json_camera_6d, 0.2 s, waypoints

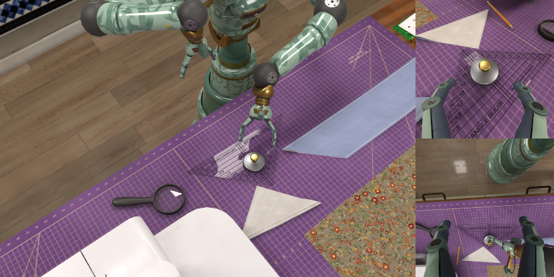R -24 -184 1126, 5 51 86, 81 -52 26, 83, tips 0 -50 96, 0 49 97. L 129 6 1170, -11 96 26, -98 -15 15, 74, tips 0 43 97, 0 -42 97. Camera 1072, -5 -51 -86
{"right": {"position": [-0.024, -0.184, 1.126], "rotation": [-0.580, -0.685, 0.442, 0.813, -0.519, 0.263], "gripper": 0.083, "thumb": [0.000, -0.050, 0.096], "index": [0.000, 0.049, 0.097]}, "left": {"position": [0.129, 0.006, 1.170], "rotation": [-0.179, 0.234, -0.956, -0.978, -0.151, 0.146], "gripper": 0.074, "thumb": [0.000, 0.043, 0.097], "index": [0.000, -0.042, 0.097]}}

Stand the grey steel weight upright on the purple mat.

{"right": {"position": [-0.024, -0.183, 1.126], "rotation": [-0.580, -0.684, 0.443, 0.813, -0.519, 0.263], "gripper": 0.083, "thumb": [0.000, -0.049, 0.096], "index": [0.000, 0.049, 0.097]}, "left": {"position": [0.127, 0.033, 1.178], "rotation": [-0.178, 0.235, -0.955, -0.978, -0.150, 0.146], "gripper": 0.055, "thumb": [0.000, 0.038, 0.098], "index": [0.000, -0.034, 0.099]}}
